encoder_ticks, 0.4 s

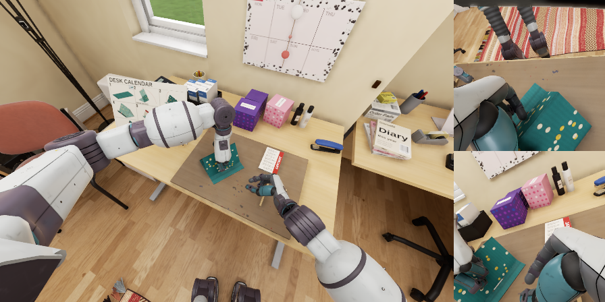R joints 7 40 -31 133 3 -44 101, 470 -49 89, 23 79 -57, 91 -38 -16, 1, tips 21 42 154, 24 74 155, 9 54 93. L joints 73 35 -71 101 75 -93 -99, 596 103 68, 34 12 -93, 87 33 36, 34, tips 23 -20 139, 23 -95 140, 8 -54 93. Torso joints 498. Base. Head 8 55. Camera 176 10 720, 57 8 -82, 14 -99 0
2127,2498,1698,3560,2081,1542,3197,1,21,42,154,24,74,155,9,54,93,2874,2451,1240,3197,2902,987,925,34,23,-20,139,23,-95,140,8,-54,93,498,0,0,2048,2140,2669

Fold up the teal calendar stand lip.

2128,2498,1697,3560,2081,1542,3197,1,20,42,154,24,75,155,9,54,93,2886,2450,1212,3218,2891,965,824,19,21,-25,137,24,-91,139,8,-54,93,498,0,0,2048,2140,2669
